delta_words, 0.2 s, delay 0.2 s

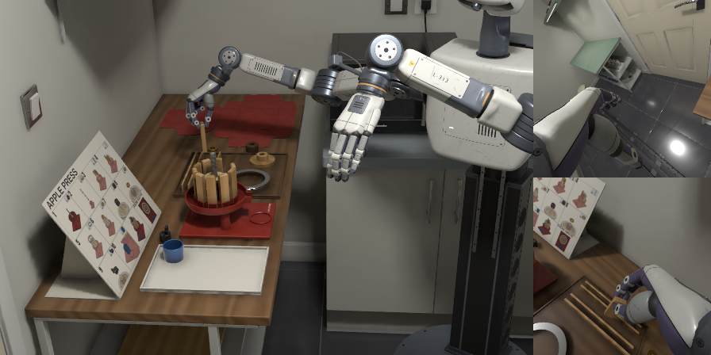R -236 880 2085, 3 97 -25, -99 -1 -14, 6, tips 15 37 125, 24 58 126, 6 59 125, -10 43 56, -22 42 51. L 139 642 1300, 0 100 0, 59 0 81, 96, tips 15 12 123, 21 -106 124, 4 -106 125, -13 -107 122, -28 -104 102. Base. Camera 1059, -2 46 89, 100 4 0

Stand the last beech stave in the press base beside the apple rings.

R right 30 up 42 near 88 tipnear 1 ccw 13 close 6t504526489i497486495m500488495r500499500l501500500 L right 0 B500500500
